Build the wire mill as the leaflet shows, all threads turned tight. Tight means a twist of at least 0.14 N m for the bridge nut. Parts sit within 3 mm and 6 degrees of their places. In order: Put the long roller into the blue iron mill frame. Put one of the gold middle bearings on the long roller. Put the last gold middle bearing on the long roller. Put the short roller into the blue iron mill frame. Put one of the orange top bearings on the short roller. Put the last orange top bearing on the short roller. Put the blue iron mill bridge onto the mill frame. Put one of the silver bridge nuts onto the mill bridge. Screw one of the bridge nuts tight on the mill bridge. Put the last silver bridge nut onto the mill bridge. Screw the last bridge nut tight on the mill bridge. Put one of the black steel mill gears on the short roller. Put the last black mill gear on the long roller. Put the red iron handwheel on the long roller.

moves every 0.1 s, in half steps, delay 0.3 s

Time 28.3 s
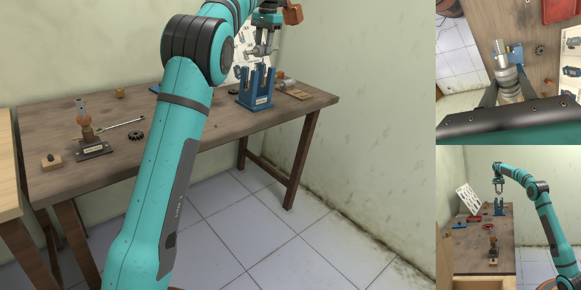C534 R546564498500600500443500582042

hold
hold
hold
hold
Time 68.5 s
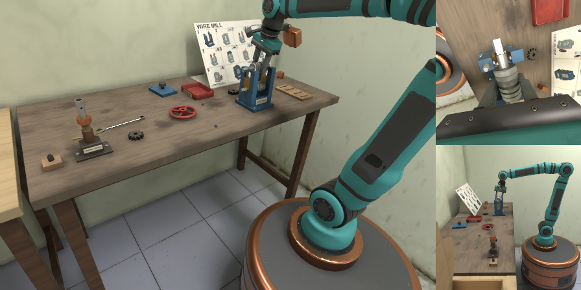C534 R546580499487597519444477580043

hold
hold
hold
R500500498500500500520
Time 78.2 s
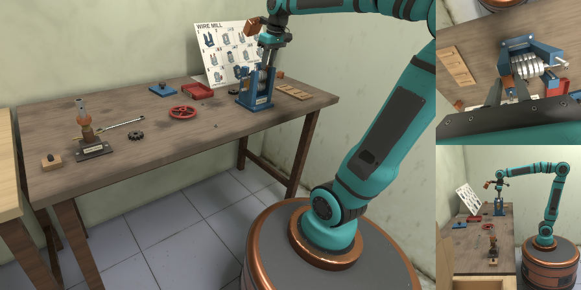C534 R555575506494599509417500445027

R590446508496600500500
R608496522496602500500
R611532538496604500500
R597552564496604500500
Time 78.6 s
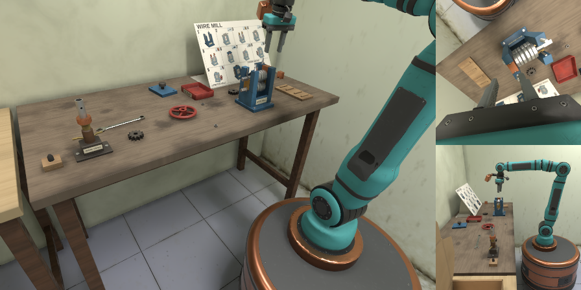C534 R563560506498599510401499485044

R582556586496604500500
R564550607496604500500
R551546619496604500500
R541542627498604500500
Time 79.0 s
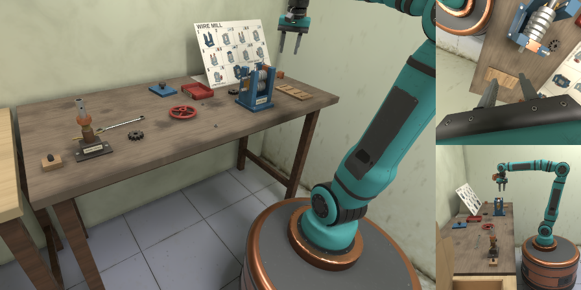C534 R579566515502600507409499542044

R533538629498604502500
R527534631498602502500
R521530632498602502500
R517530634500602502500
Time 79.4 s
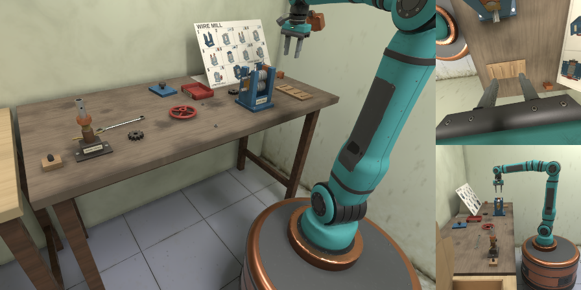C534 R586573535504600503448499585044

R515532632500604504500
R515536632502604504500
R515540630502604504500
R515548626502602504500
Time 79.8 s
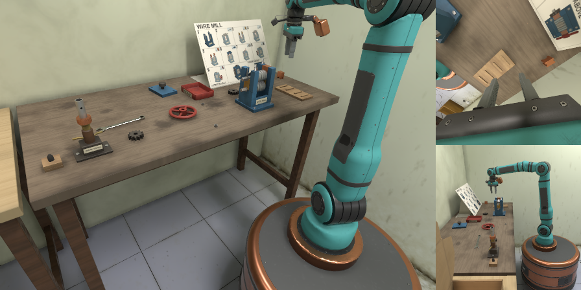C534 R589578557503600500503500600044

R515554620502600504500
R512564602502592502500
R508570580502582502500
R505570550502558502500
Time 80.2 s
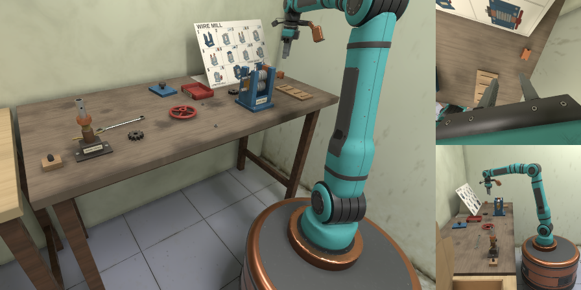C534 R591586577501600499557500582044

R503562524502536502500
R502542508502518500500
hold
hold
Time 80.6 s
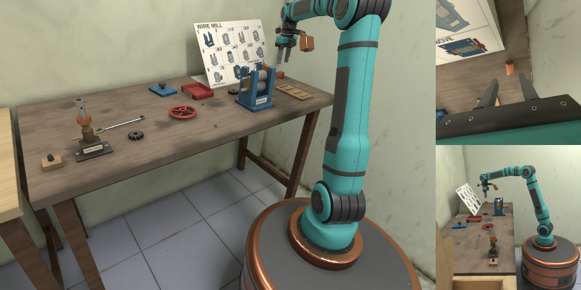C534 R592598588500600500583500555044

hold
hold
hold
hold
R500518498
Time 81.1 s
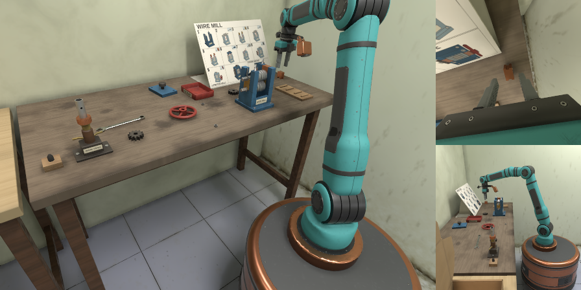C534 R592600589500600501585499552044

R502536498498500500500
R502550500
R502548500
R500532498
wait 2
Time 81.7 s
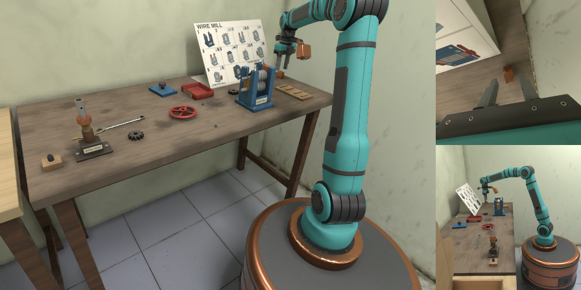C534 R593606589500600500585500552044

R500498498500500500460
R500498498500500500460
R500498500500500500460
R500498498500500500479
